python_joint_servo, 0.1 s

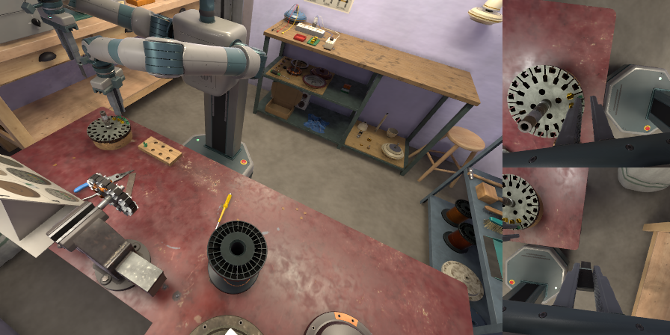R joints 115 74 -84 124 -67 110 -126, 416 -410 229, 0 0 -100, 0 -100 0, 25. L joints 109 -8 -102 96 -73 75 25, 452 -181 86, 0 0 -100, -96 -26 0, 17. Torso joints 543. Base. Camera 961 637 747, -62 -22 -75, -46 88 13
right.servo_j([1.999, 1.287, -1.472, 2.161, -1.175, 1.923, -2.197])
right.gripper.move(0.025)
left.servo_j([1.898, -0.139, -1.774, 1.671, -1.267, 1.304, 0.431])
left.gripper.move(0.017)
torso.move(0.543)
base.move(0.000, 0.000, 0.000)

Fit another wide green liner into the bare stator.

right.servo_j([2.000, 1.286, -1.472, 2.161, -1.175, 1.923, -2.196])
right.gripper.move(0.016)
left.servo_j([1.907, -0.065, -1.764, 1.724, -1.266, 1.320, 0.361])
